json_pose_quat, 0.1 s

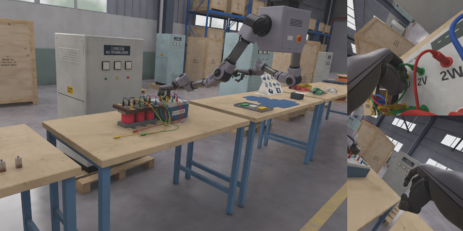R 510 -172 283, 42 43 -80, 61 51 60, 10, tips 15 29 108, 22 64 110, 5 43 75, -11 40 66, -27 38 59. L 555 507 139, -1 38 -92, -77 -59 -24, 0, tips 10 -40 109, 20 -39 103, 5 -46 63, -12 -42 56, -28 -40 51. Base. Camera -1100 1572 552, 79 -56 -26, -57 -82 7
{"right": {"position": [0.510, -0.172, 0.283], "rotation": [0.107, 0.393, 0.863, 0.299], "gripper": 0.010, "thumb": [0.015, 0.029, 0.108], "index": [0.022, 0.064, 0.110], "middle": [0.005, 0.043, 0.075], "ring": [-0.011, 0.040, 0.066], "little": [-0.027, 0.038, 0.059]}, "left": {"position": [0.555, 0.507, 0.139], "rotation": [0.174, -0.888, 0.416, 0.089], "gripper": 0.000, "thumb": [0.010, -0.040, 0.109], "index": [0.020, -0.039, 0.103], "middle": [0.005, -0.046, 0.063], "ring": [-0.012, -0.042, 0.056], "little": [-0.028, -0.040, 0.051]}, "base": [0.000, 0.000, 0.000]}

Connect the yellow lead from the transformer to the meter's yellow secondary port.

{"right": {"position": [0.511, -0.172, 0.283], "thumb": [0.016, 0.028, 0.108], "ring": [-0.011, 0.040, 0.067]}, "left": {"position": [0.556, 0.510, 0.137], "rotation": [0.175, -0.888, 0.416, 0.089], "gripper": 0.004, "thumb": [0.014, -0.030, 0.109], "index": [0.022, -0.063, 0.110], "middle": [0.005, -0.044, 0.073], "ring": [-0.012, -0.040, 0.065], "little": [-0.027, -0.037, 0.057]}}
